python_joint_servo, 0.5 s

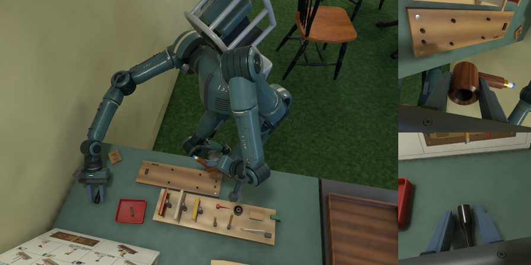R joints 81 19 -96 51 109 -34 152, 705 -52 16, 49 54 -68, 76 -66 2, 34. L joints 156 -12 142 138 64 76 -55, 302 212 155, 14 -67 -73, 40 -63 66, 40. Torso joints 249. Base. Camera 544 471 962, -31 -43 -85, -76 65 -5
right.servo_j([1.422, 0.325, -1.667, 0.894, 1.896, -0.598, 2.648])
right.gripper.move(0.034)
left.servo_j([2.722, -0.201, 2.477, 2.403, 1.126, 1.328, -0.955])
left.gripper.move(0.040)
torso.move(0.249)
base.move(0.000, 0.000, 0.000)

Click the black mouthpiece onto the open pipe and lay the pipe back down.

right.servo_j([1.422, 0.326, -1.667, 0.895, 1.895, -0.597, 2.649])
right.gripper.move(0.000)
left.gripper.move(0.030)
